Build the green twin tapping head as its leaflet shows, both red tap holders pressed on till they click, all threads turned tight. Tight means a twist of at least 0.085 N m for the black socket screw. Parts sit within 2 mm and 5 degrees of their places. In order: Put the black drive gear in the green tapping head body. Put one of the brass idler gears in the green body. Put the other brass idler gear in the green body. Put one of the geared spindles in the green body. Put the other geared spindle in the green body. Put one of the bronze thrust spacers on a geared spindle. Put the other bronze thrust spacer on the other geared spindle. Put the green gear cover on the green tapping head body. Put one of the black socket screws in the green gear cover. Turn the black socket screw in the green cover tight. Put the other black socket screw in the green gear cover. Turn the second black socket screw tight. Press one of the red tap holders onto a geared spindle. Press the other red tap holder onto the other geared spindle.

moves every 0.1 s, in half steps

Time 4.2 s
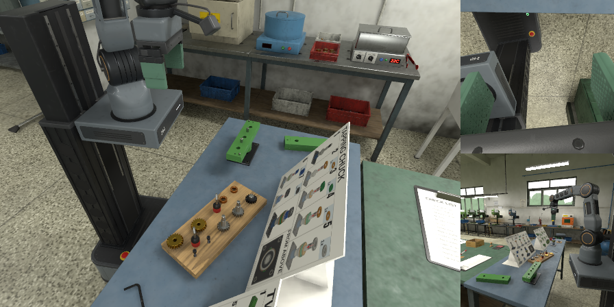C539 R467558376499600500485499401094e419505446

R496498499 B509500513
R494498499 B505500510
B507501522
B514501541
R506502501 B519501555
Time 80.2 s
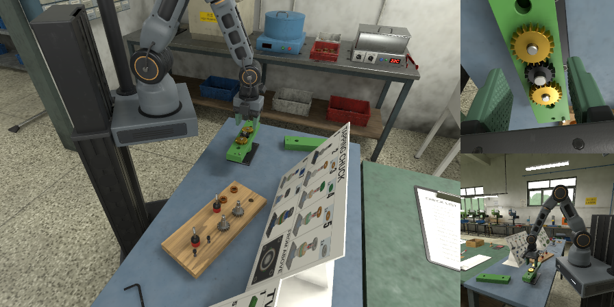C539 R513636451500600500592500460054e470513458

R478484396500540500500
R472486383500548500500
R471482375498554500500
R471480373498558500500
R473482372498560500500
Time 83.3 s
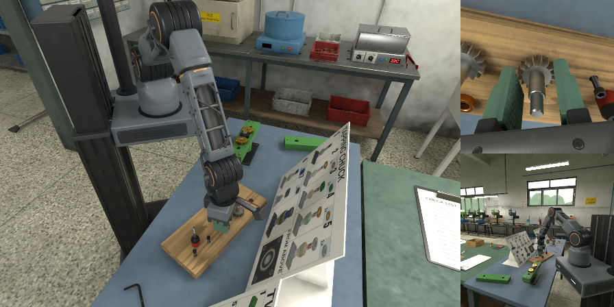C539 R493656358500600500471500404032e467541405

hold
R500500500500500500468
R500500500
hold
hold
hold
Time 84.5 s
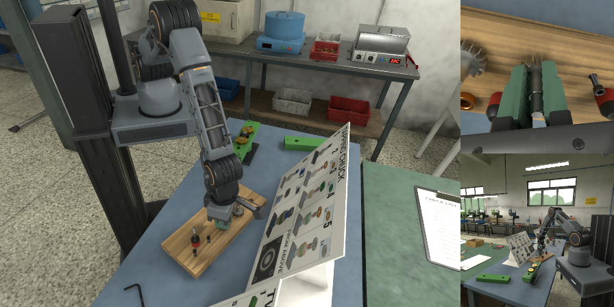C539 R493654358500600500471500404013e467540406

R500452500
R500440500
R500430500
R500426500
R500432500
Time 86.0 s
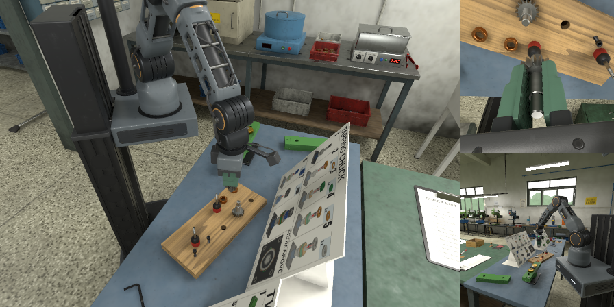C539 R499625371500600499492499400013e462521423

R528494603500442500500
R522498604502438500500
R515500601502438500500
R511500599502438500500
R507502600500436500500
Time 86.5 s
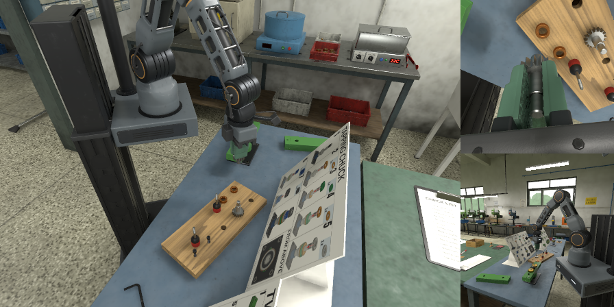C539 R504625398500600500547500412013e462514437

R505504598500438500500
R503506598502440500500
R502510593502444500500
R501516585500450500500
R500524575500458500500
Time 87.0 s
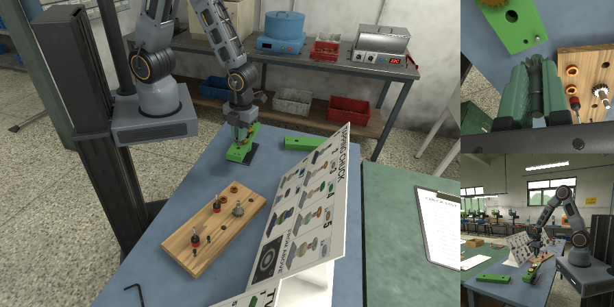C539 R505628423500600499585500447013e461510448

R498532563502464500500
R500536542502472500500
R499536522500480500500
R499522510500490500500
hold
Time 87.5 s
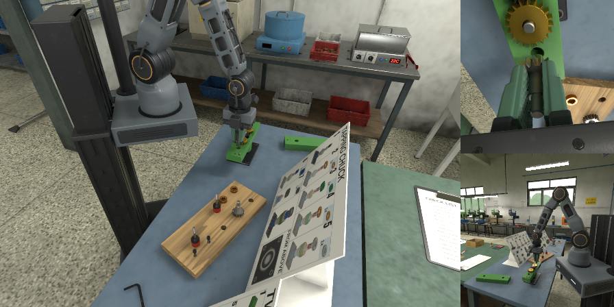C539 R505636431500600500593500464013e466512449

hold
hold
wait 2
R500502500
R500508500
R500510502500498500500
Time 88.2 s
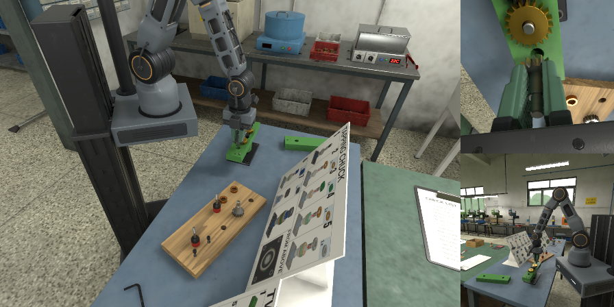C539 R505636431500600500593500464013e467513449

R500510502
R500510500
R500510500
R500510500
R500510500
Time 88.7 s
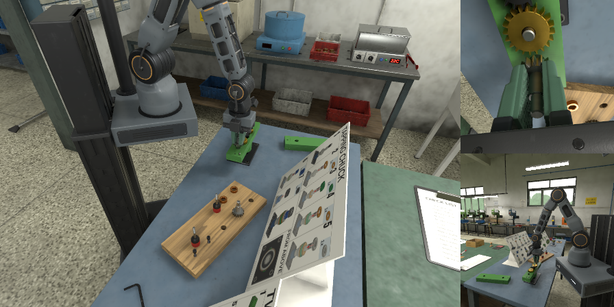C539 R505639431500600500594500465013e470514448

R500510500
R500510500
R500510500
R500510500
R500508500
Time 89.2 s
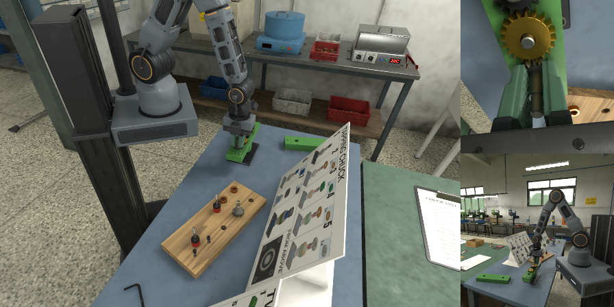C539 R505642431500600500594500465013e472516446

R500504500
R500502500
hold
hold
R500500500
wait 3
R500500500500500500511
hold
hold
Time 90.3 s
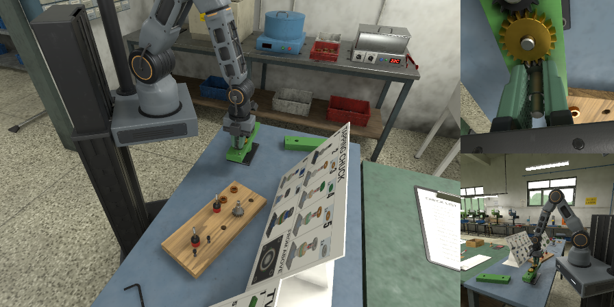C539 R505643431500600500594500465019e472516446

hold
hold
hold
R500490500
R500476500
R500454500
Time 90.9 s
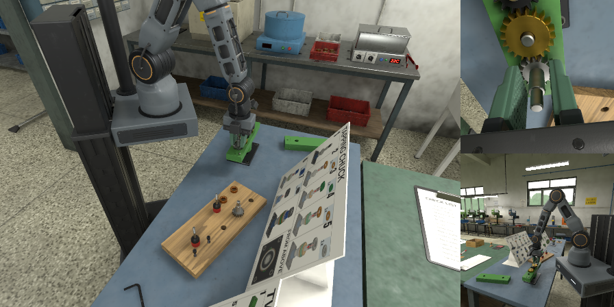C539 R505640431500600500594500465024e470515447

R500438498
R498442484500504500500
R496462466500510500508
R493486446500524500500
R491504435500538500500
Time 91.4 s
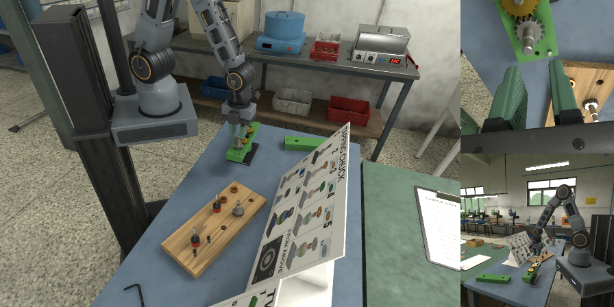C539 R504629425500600500590499457024e461510449

R490514425500552500500
R490520423500558500500
R492520422500562500500
R492518424500562500500
R492516424498562500500
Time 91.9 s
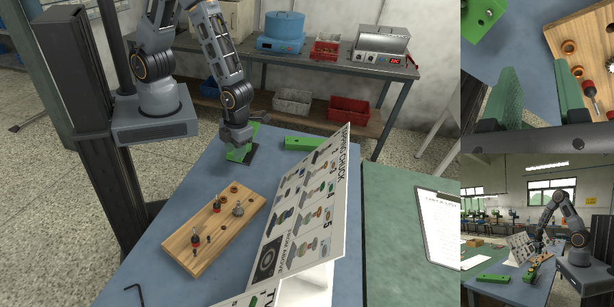C539 R501633405500600500556500417032e464514437

R494512426498562500500
R494510426498562500500
R494510426500560500500
R495510430500554500500
R496512436500548500500
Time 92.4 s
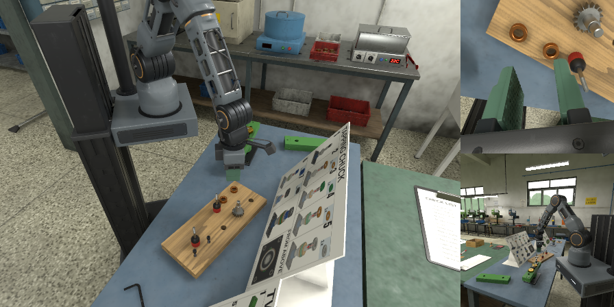C539 R499636385500600500503500400032e465520426

R497516444498542500500
R498520452498536500500
R498526466500528500500
R497528480500522500500
R499518492
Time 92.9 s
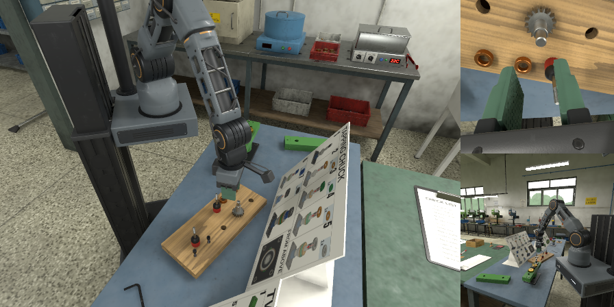C539 R498642374500600500472500404032e467527418

hold
hold
R513506494500500500500
R525516489
R524528487
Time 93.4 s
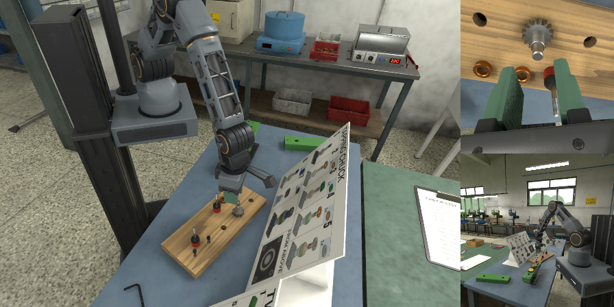C539 R501645372500600500471500404032e469530416

R521538489
R511542492
R506540497
R500530500
R500522500
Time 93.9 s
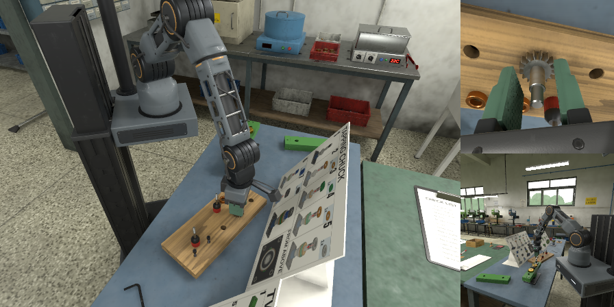C539 R503655371500600500471500404032e473537412

hold
R500504500
hold
R500500500500502500468
hold
hold
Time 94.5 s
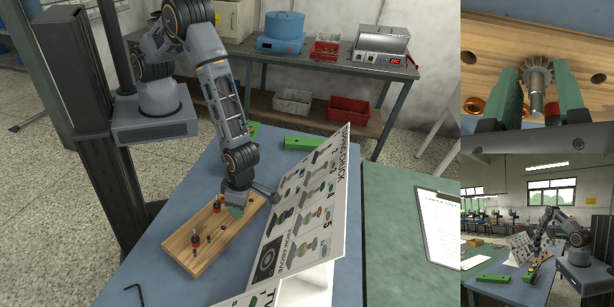C539 R504656370500600500470500405032e473538411

hold
hold
hold
hold
hold
R500492500
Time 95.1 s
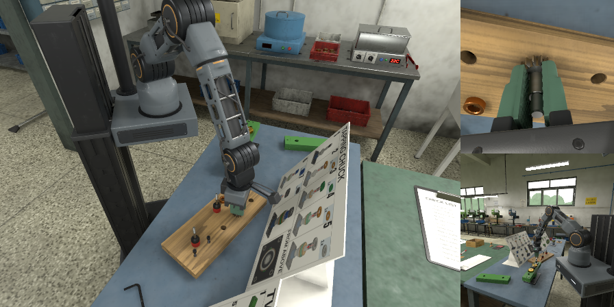C539 R504656370500600500470500405013e473538411

R500478500
R500462500
R500446500
R500436502
R500428502
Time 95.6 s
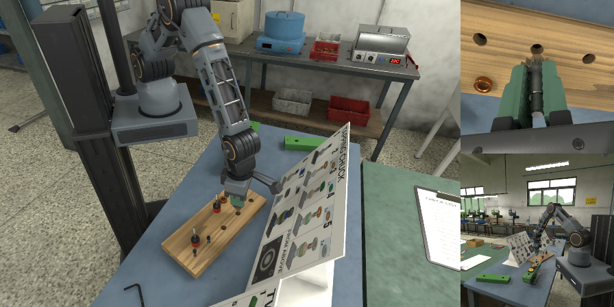C539 R503645370500600500470500405013e470531416

R500428500
R500436500
R500456500
R500480500
hold
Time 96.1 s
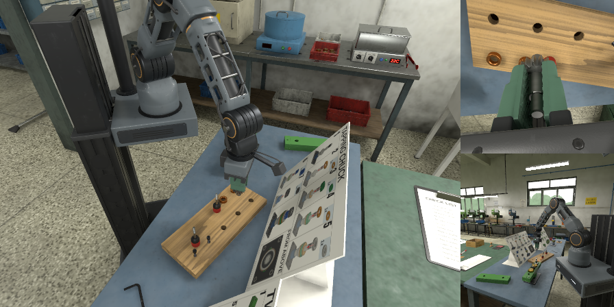C539 R503631371500600500470500405013e466524421

hold
R504480512500498500500
R506462527500494500500
R511462555500482500500
R519476580500472500500
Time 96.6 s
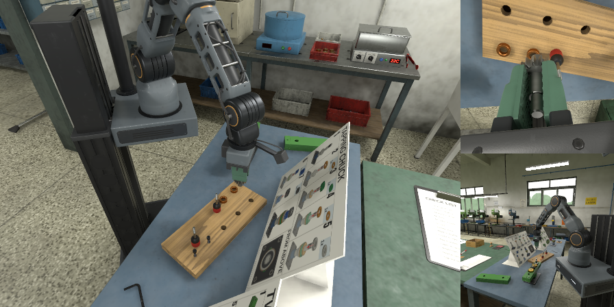C539 R505626377500600500476500403013e465520426

R525484602500462500500
R528484617500452500500
R529478625502444502500
R529476625502442502500
R528478623502440500500
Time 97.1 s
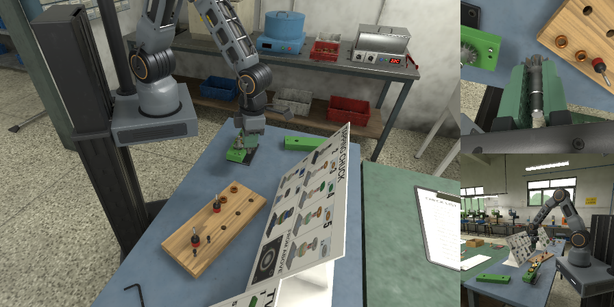C539 R513621407499600499521499402013e463512443

R526482624502438500500
R521494626502438500500
R515508627502440500500
R509516626502442500500
R504522623502444500500
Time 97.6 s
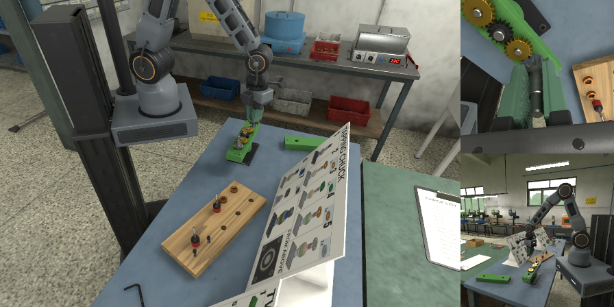C539 R518620441500600499569500428013e462509456

R498526611502450500500
R497530597500458500500
R496540573500466500500
R497548551502472500500
R500548528502480500500
